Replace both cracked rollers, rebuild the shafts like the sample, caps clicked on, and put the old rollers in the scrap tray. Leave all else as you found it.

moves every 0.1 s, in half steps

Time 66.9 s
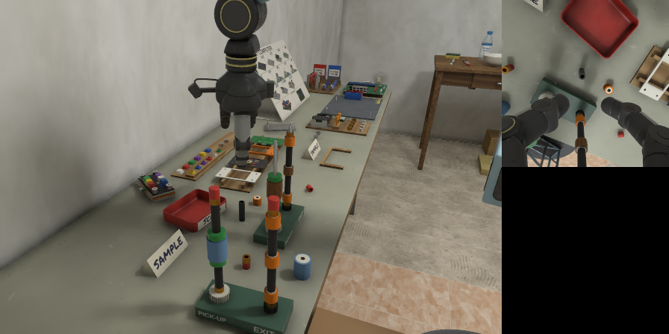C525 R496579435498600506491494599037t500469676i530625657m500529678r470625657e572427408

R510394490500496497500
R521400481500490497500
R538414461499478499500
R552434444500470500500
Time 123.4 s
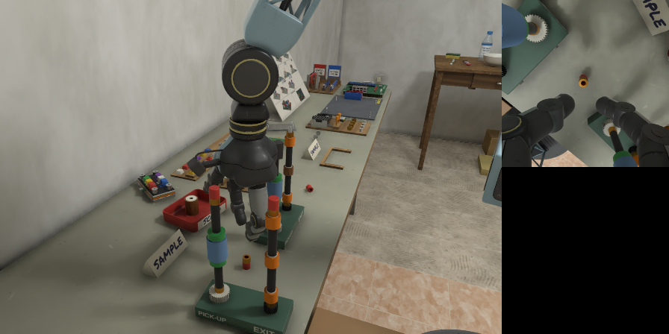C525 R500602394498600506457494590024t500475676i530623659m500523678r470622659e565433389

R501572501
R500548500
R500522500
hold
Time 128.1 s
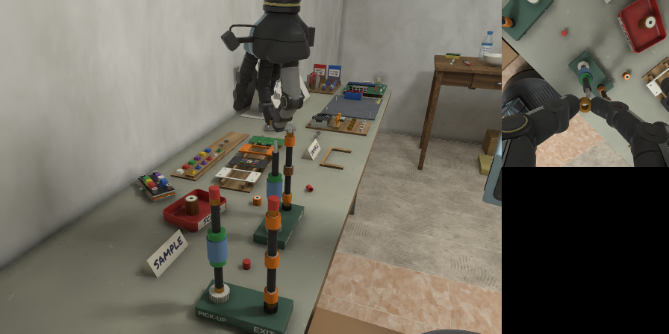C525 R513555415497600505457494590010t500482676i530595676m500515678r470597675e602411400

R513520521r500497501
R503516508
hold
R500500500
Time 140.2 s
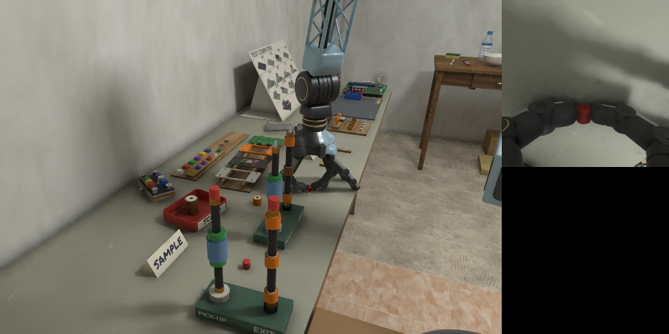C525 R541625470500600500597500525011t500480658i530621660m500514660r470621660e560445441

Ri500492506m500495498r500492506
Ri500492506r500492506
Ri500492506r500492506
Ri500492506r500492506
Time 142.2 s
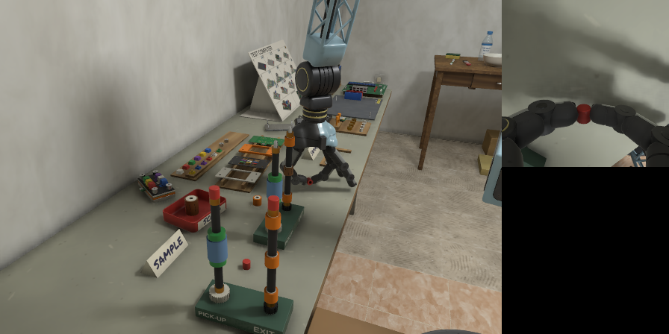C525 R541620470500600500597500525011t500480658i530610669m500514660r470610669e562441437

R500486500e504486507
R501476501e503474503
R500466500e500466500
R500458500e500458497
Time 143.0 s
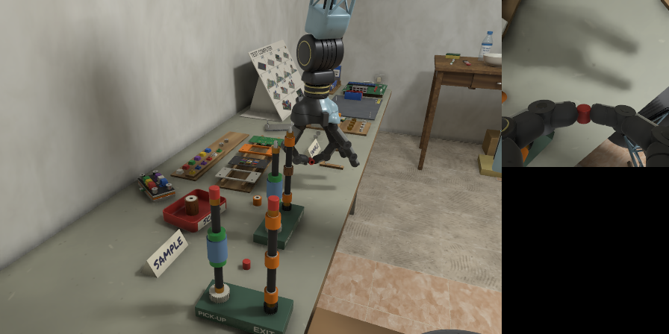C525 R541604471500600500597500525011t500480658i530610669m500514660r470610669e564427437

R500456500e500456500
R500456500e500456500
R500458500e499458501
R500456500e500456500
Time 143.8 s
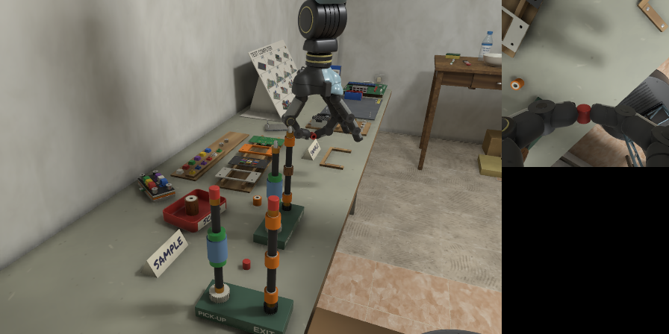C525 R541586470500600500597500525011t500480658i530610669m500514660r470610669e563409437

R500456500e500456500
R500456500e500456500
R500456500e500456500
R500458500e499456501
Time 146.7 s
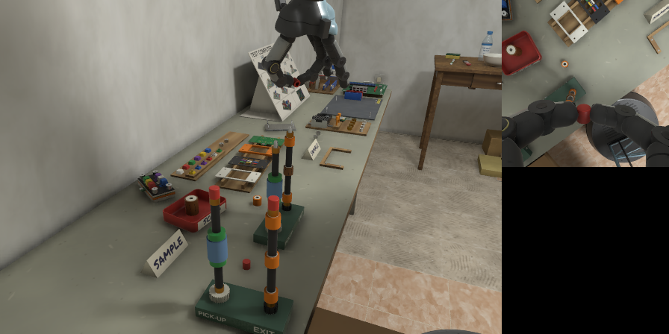C525 R525548447491597525588496548011t500480658i530610669m500514660r470610669e560374396

R472490451518486504500
R477494455521488510500
R480500458526492517500
R483502461529494522500
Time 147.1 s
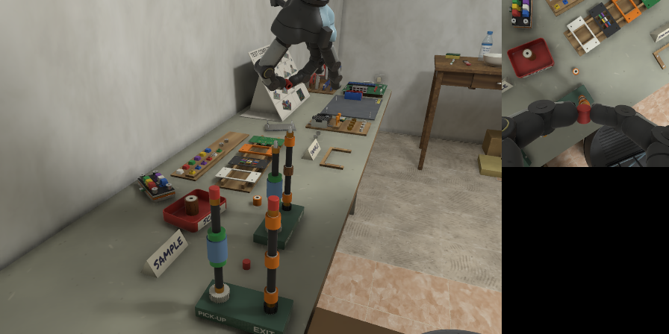C525 R520547438481591538584495554011t500480658i530609669m500514660r470610669e560378375

R484506459531494522500t500501500i500501499m500496497r500501499
R485508461533494524500t500502500i500499500m500495497r500499500
R488512461533494524500i500498501r500498501e507578353
R490512462533494524500t500503499i500496502m500495498r500496502
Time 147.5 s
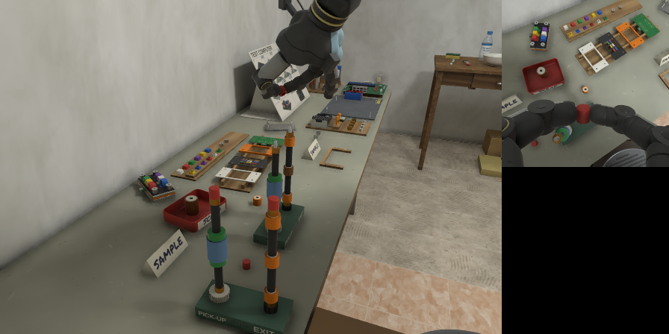C525 R516548431466577554582497557011t500479658i530608669m500514659r470608669e561389350

R488514463531494522500i500495503r500495503
R490514465531494522500i500494503r500494503
R491516472533494524500i500495503r500495503
R494518475533494524500r500496502e531626382
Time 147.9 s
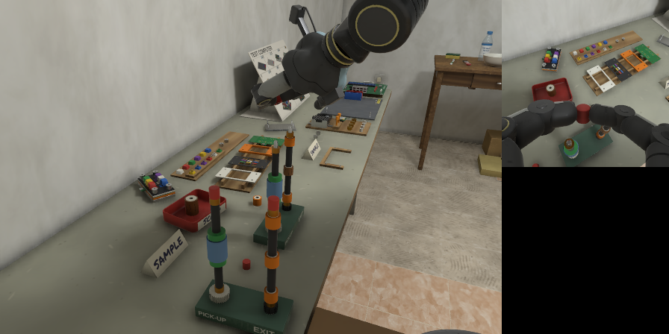C525 R513550424452557567580497560011t500480658i530602672m500513659r470602672e566409323

R495522476531496525500e523620408
R498524479531498525500e512612433
R501526484531500525500e502608452
R503528486531500525500e506614453
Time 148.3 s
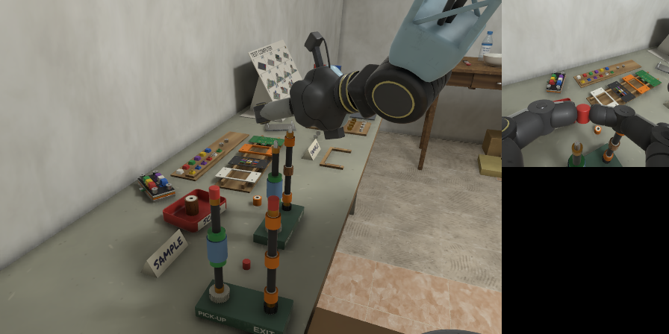C525 R513554420443532576580498560011t500480658i530601673m500513659r470601673e569431308

R503530489530500526500
R504530490529500525500t500504498i500499501
R506526491526500522500m500496498
R504522496521500518500t500503498i500501500r500501500
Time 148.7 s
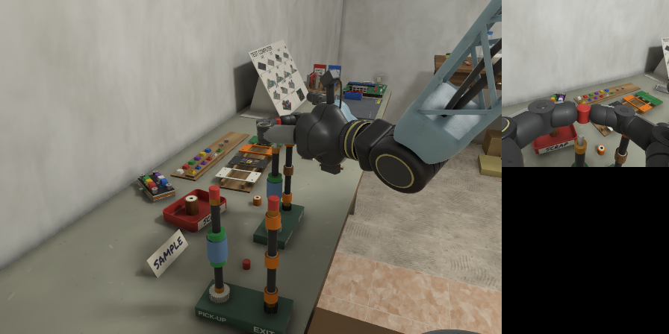C525 R513559418440508580580500560010t500480658i530601674m500513659r470601673e572455300

R503514497516500513500t500502499i500503498m500497499r500504498
R501508499i500506496r500506497
R500502500503500503500i500506496r500506496
R501500501i500506497r500505497
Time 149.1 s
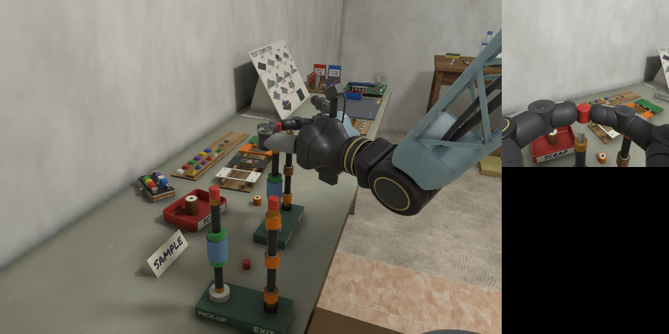C525 R513560418440501580580500560011t500480658i530606670m500514660r470606670e573464299

hold
R500500500
R500504500i500501499r500502499
R499512499497500503500i500502498
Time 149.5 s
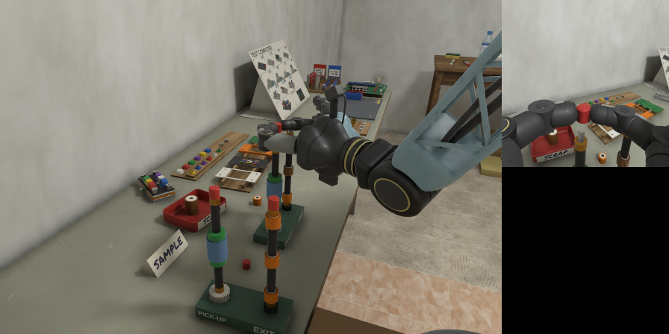C525 R513561418440501580580500560011t500480658i530609669m500514660r470610668e573464299

R499518499496500504500
R499520499i500500499
R499518501e500518500
R500514500e504512496
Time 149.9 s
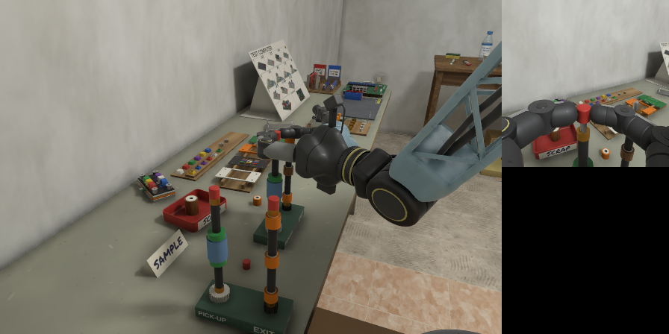C525 R513565418440501580580503560011t500480658i530610668m500514660r470610668e572467299

R500510500
R500508500
R500510503
R500510500
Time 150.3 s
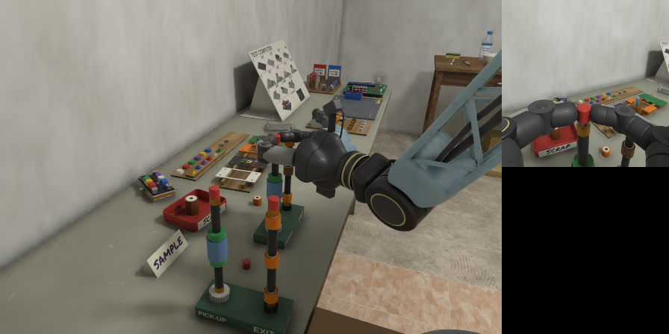C525 R513567418440501580580503560011t500480658i530610668m500514660r470610668e573469299

R500510500
hold
hold
hold
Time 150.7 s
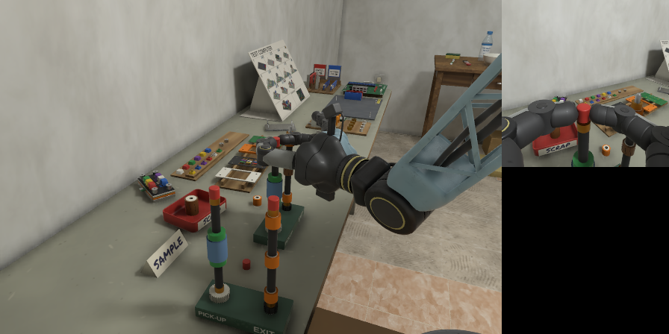C525 R513568418440501580580503560011t500480658i530610668m500514660r470610668e572471300

Rt500501499m500498499
Rt500501500m500499500
Rt500499500m500501500
hold
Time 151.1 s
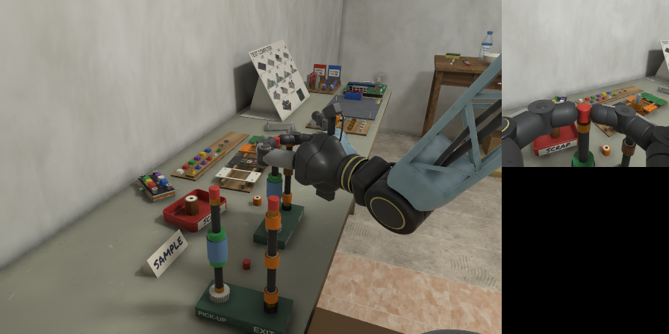C525 R513568418440501580580503560012t500479658i530610668m500515661r470610668e572471300

Rt500498500m500501500
Rt500498500m500501500
Rt500495500m500505500
Rt500495500i500507496m500508500r500506496
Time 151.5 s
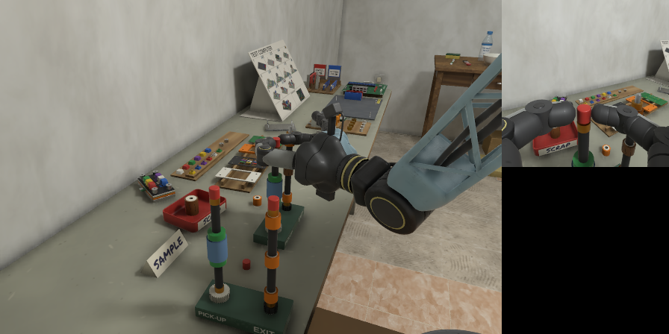C525 R513568418440501580580503560018t500476658i530610667m500518660r470610668e572471300

Rt500497500i500509494r500510493
Ri500510493r500511491
Ri500508494r500508493
Ri500506495r500505495
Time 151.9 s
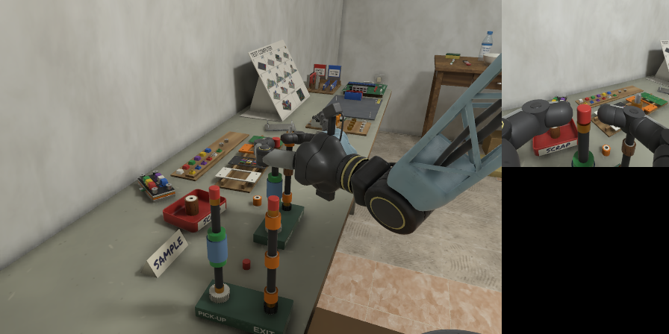C525 R513568418440501580580503560026t500474658i530622659m500523661r470622659e572471300

Ri500504497r500504497
hold
hold
R501488501
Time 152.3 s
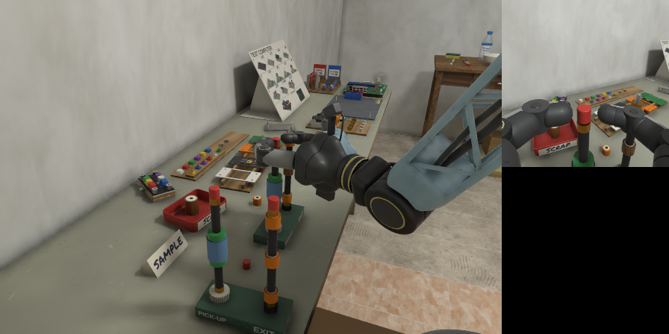C525 R513567418440501580580503560026t500474658i530625657m500523661r470625657e572471300

R501474501
R500458500
R500452500
R500456500
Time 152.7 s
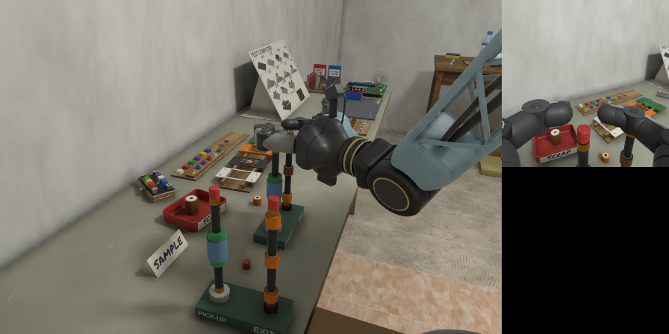C525 R513559418440501580580503560026t500474658i530625657m500523661r470625657e573464299

R501470501e507474496
R501484501e507490496
hold
hold
hold
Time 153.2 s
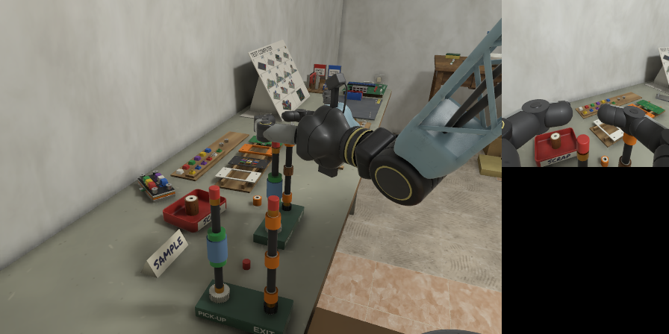C525 R513556418440501580580503560026t500474658i530625657m500523661r470625657e574460298

Rt500498502m500502502
Rt500485513m500516512
Rt500460521m500541520
Rt500443517m500552516
Rt500449506m500546506
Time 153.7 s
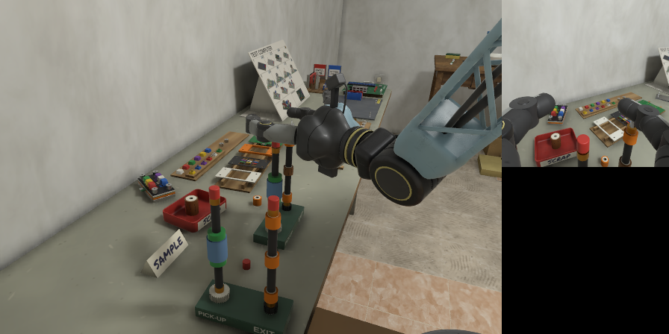C525 R513556418440501580580503560095t500441679i530625657m500560680r470625657e574460298

Rt500468498m500531498
Rt500484496
hold
hold
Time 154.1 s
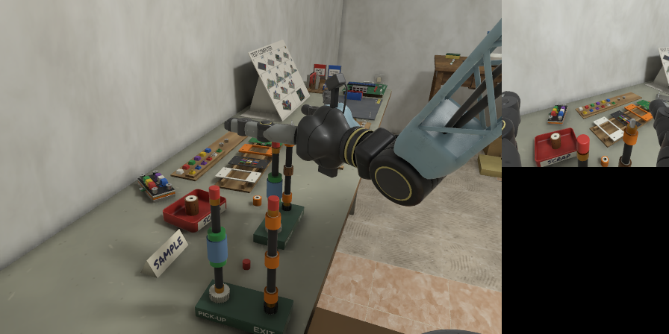C525 R513556418440501580580503560152t500408677i530625657m500590679r470625657e574460298

R500496500494500497500t500503499m500497499
R500494497489500492500t500507500m500493500
R501488496483500486500t500509499m500491499
R503486497479500479500t500510499m500490499
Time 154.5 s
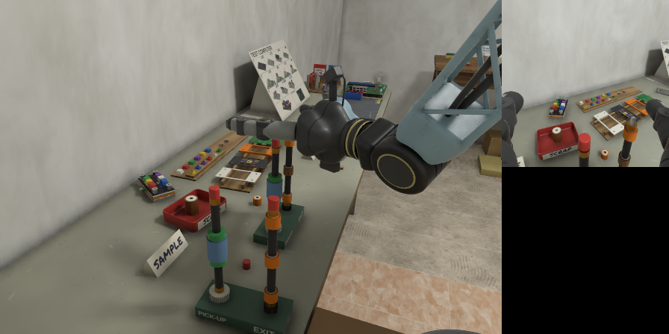C525 R513556417440510579580502560146t500414677i530625657m500583678r470625657e573453300

R501482496474500475500t500509499m500490499
R501482496470500474500t500508500m500490500e491376541
R500482494470498474500t500507500m500490500
R501482496470498474500t500507500m500489501
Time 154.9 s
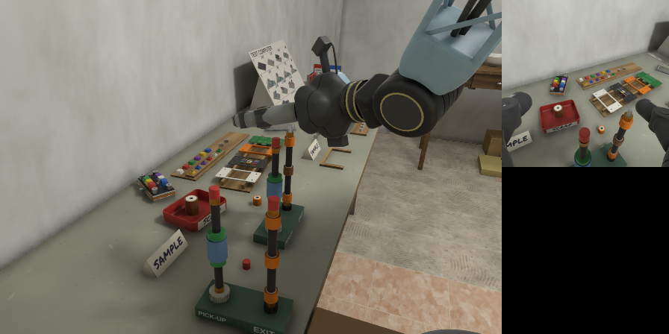C525 R513553416444535575580500560123t500424676i530625657m500571678r470625657e571430307

R500480497470500474500t500507499m500488500
R500482497470500474500t500507499m500488500
R500482497471500472500t500507500m500488500
R499486496473498473500t500508500m500489500e494400584
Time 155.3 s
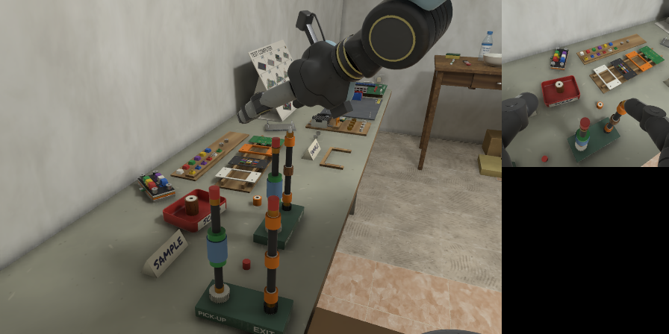C525 R514550415452558566579497561101t500432676i530625657m500556678r470625657e569406323

R499490499473492473500t500509500m500489500e490410591
R499494501476484473500t500509500m500488500
R499496504477482472500t500510500m500488500
R497496503478480473500t500510500m500488500
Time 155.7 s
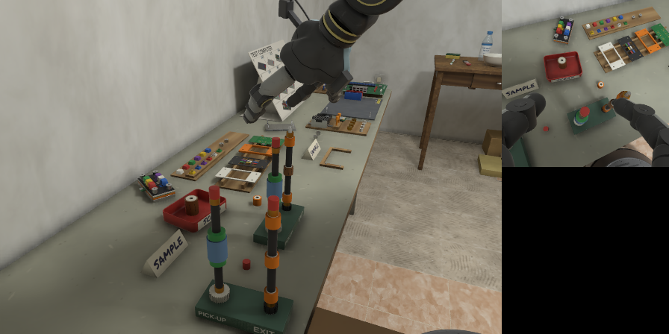C525 R514549414460576551573493568078t500441676i530625657m500543678r470625657e566390341

R497498503477480475500t500509500m500488500
R497498503477480475500t500509500m500488500
R497498506477482472500t500510500m500488500
R496498504477482472500t500511500m500489500
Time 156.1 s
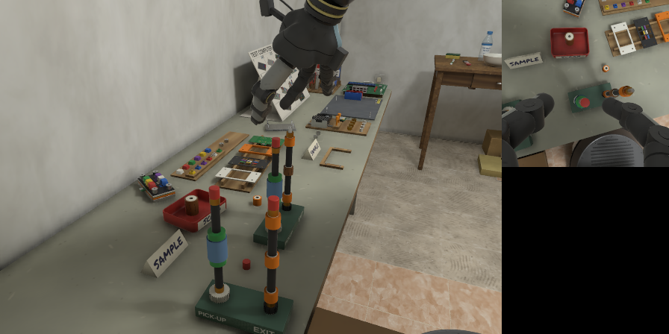C525 R514549415470589534562491578054t500452676i530625657m500529678r470625657e564379362

R497500503477482472500t500512500m500495500
R494502506477480475500t500512500m500496500
R496504504481478476500t500512500
R497504503484474479500t500512500m500498500
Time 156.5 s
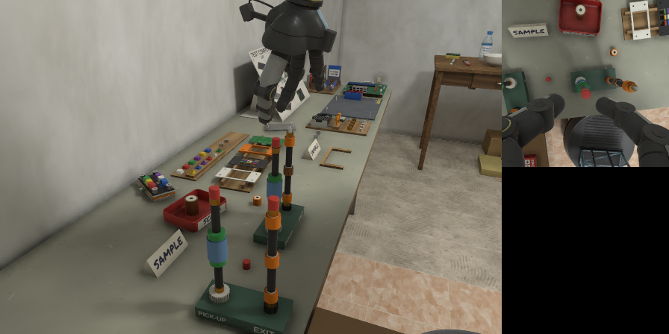C525 R514550415483597518549492587034t500465676i530625657m500522678r470625657e562375380

R499506501491468483500t500512500
R499510504494464489500t500502499i500499501m500495498r500499501
R500512503497462492500t500501500i500500499m500499500r500500499
R500512503498464490500t500502500
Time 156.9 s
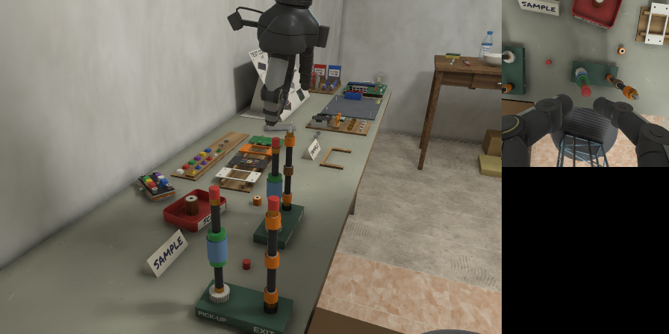C525 R514552415490599511526492596023t500472676i530624657m500519677r470624658e559375390

R500510503498464490500t500502500i500500499m500499500r500500499
R499512501500462492500t500505499i500499500m500494498r500499500
R499512504498462493500t500502500i500504496m500501500r500504496
R500512503498464490500m500500501
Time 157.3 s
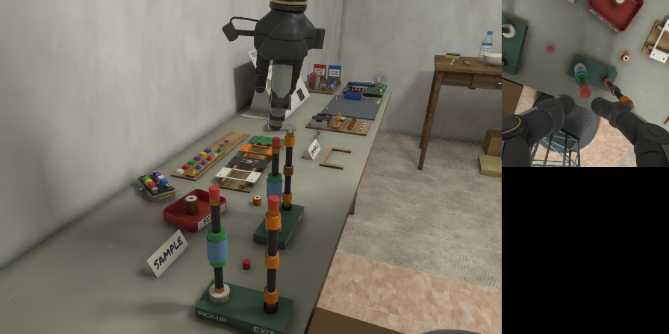C525 R514554416494599508499492600018t500476675i530618663m500517677r470618663e557377395

R500508503498466490500t500501500i500505496m500504501r500505496
R499508501498468493500i500505496r500505496
R501508501499476496500t500501500i500505496m500502500r500505496
R501506501500484497500i500504496r500504496
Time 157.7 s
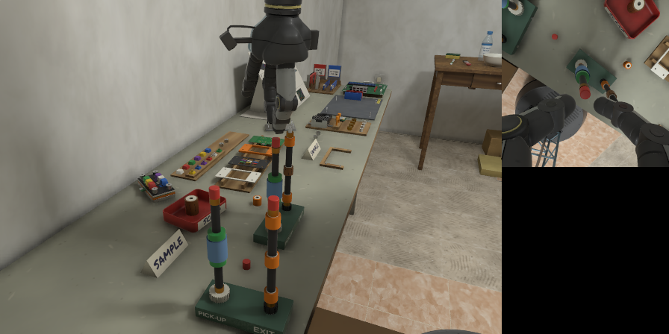C525 R514556416498600506477493597021t500476676i530622659m500520678r470622659e555379399

hold
Ri500503497r500503497
R500500500500500500500i500505496r500505496
hold
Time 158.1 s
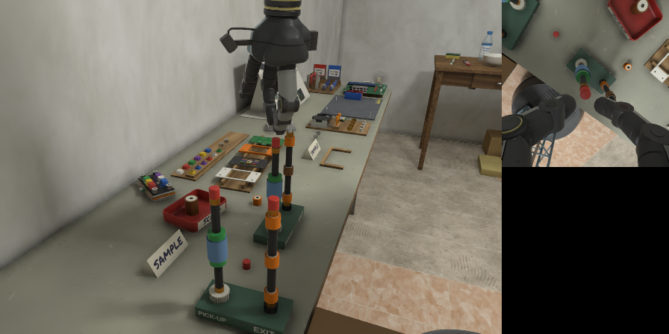C525 R514556416498600506474493596021t500477675i530622659m500521678r470622659e555379399

Ri500503497r500503497
Rt500503500m500497500
Rt500504500m500496500
Rt500504500m500496500
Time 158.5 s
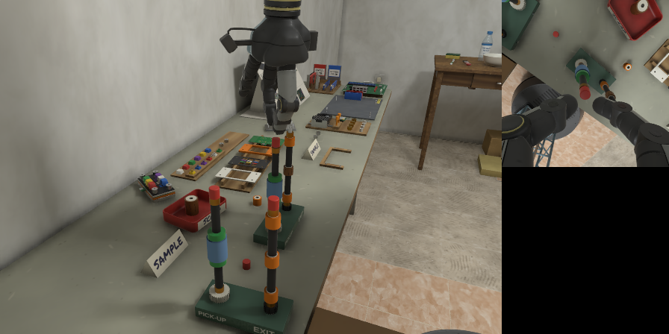C525 R514557416498600506473493596016t500479675i530625657m500518678r470625657e555379399

Rt500504500m500496500
Rt500504500m500496500
Rt500504500m500496500
Rt500504500m500496500
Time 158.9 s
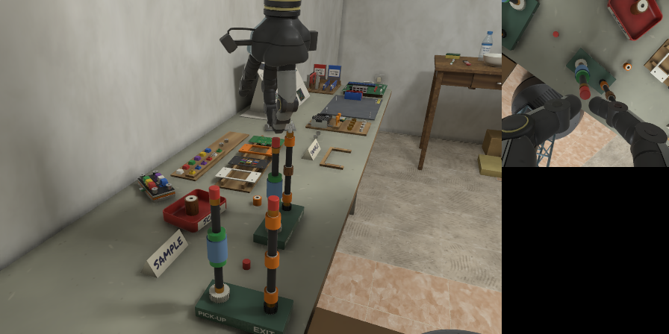C525 R514557416498600506474493596007t500484675i530625656m500514678r470625657e555379399

Rt500504500m500496500
Rt500504500m500495500
Rt500504500m500495500
Rt500504500m500496500
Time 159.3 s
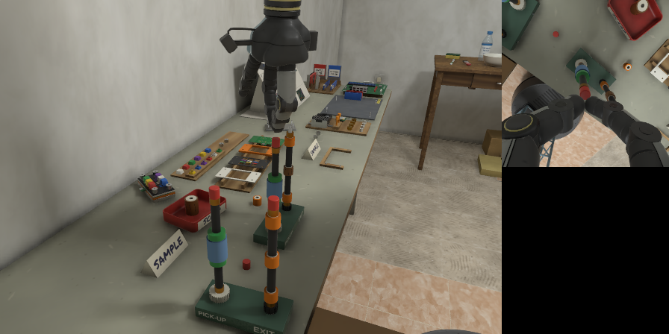C525 R514557416498600506474493596000t500488676i530625656m500509678r470625657e555379399

Rt500502500m500499500
R501504501t500506497i500497503m500489495r500497503
R503514503t500503499i500493506m500494498r500493506
R503524503i500493506r500493506
R501528504i500493506r500493506
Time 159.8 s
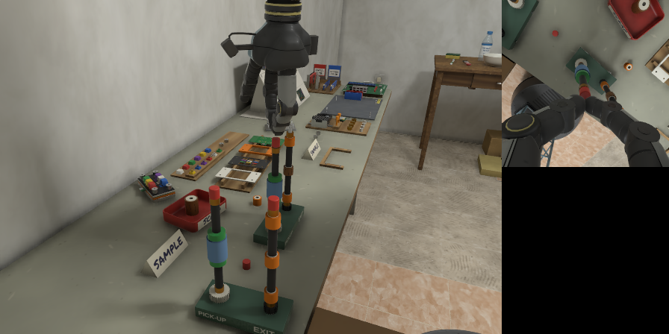C525 R514559416498600506473493596000t500488676i530620661m500508678r470620661e553381399

R501526504i500494505r500494505
R501522501
R501520499i500499500r500499500
R501524499t500507497i500502498m500489496r500502498
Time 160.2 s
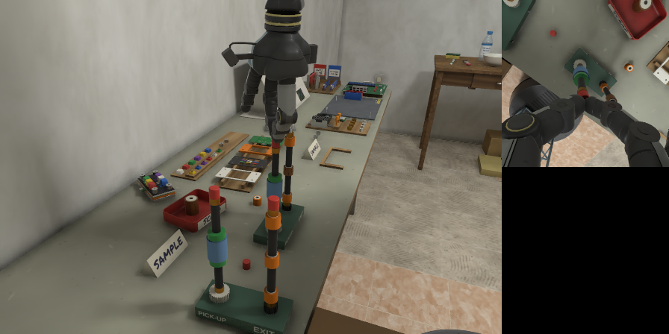C525 R514562417498600507474493596000t500488676i530614666m500508677r470614666e551383400

R501526499t500517492i500501499m500474487r500501499
Rt500526486i500494504m500462477r500494504
R501520499t500527485i500492505m500461476r500492505
R501510499i500492505r500492505
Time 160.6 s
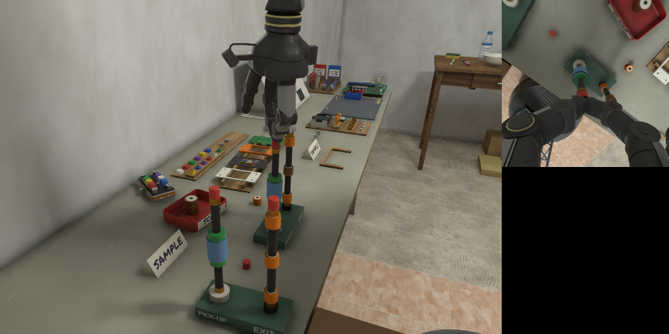C525 R514563417498600507474493596000t500490675i530611668m500507676r470611668e550384400

R501500499499500499500t500525486i500492505r500492505
R501492499i500492505r500492505
R501490499i500492505r500492505
Ri500493503r500493503
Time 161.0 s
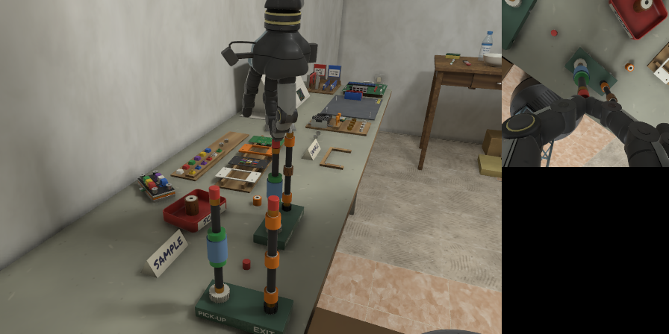C525 R514561417498600506473494596000t500490675i530602673m500506676r470602673e552383400

hold
Ri500497501r500497501
Ri500497501r500497501
R501498501i500498501m500462476r500498501
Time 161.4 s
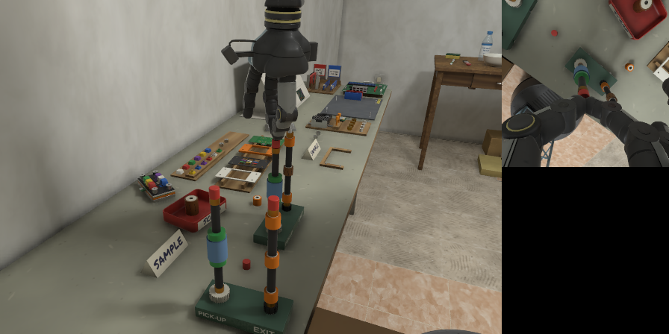C525 R514561417498600506473494596000t500490675i530596676m500506676r470596676e552382400

Rt500516491i500506497m500473484r500506497
Rt500498498i500520489m500497496r500520489
R500500500t500486501i500522487m500515501r500519489
Rt500485501i500519487m500518502r500519487
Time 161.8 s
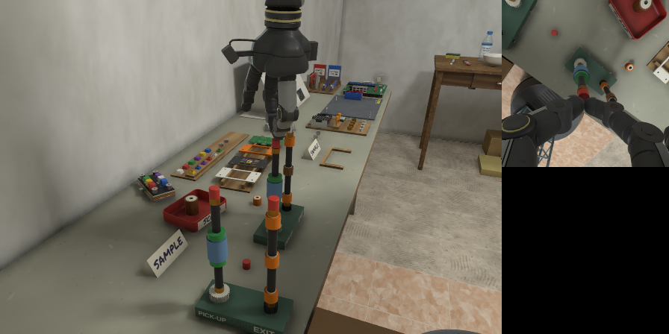C525 R514561417498600506473494596005t500484674i530614665m500512676r470613666e552382400

Ri500513490r500514489
Rt500493501m500507502
Rt500498500
R500502500
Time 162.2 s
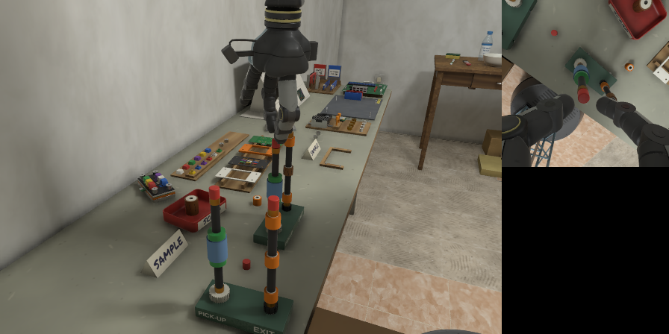C525 R514561417498600506473494596025t500475676i530625657m500523679r470624657e552382400

R500508500
R500514500
R500518500t500501500m500499499
R500518500
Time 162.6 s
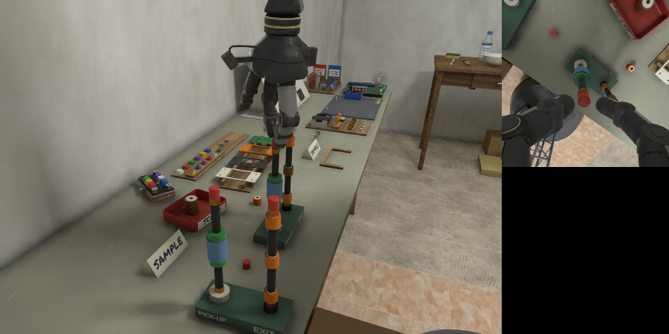C525 R514564417498600506473494596024t500475675i530625657m500523678r470625657e550384400

R501518501
R500516500
R500510500
R501504499
